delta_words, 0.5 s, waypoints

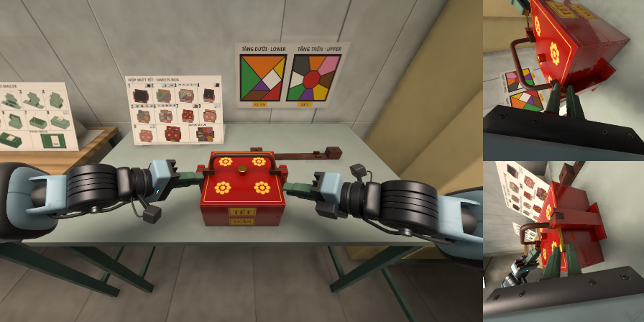R 125 329 262, -70 47 54, 56 83 1, 12. L -122 330 300, 70 48 54, -56 83 0, 12. Base. Head 0 41. Camera 453, 0 66 75, 100 0 0

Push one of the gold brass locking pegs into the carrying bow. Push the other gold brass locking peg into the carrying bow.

R right 1 away 13 tipnear 1 close 12 L right 0 close 12 B500500500
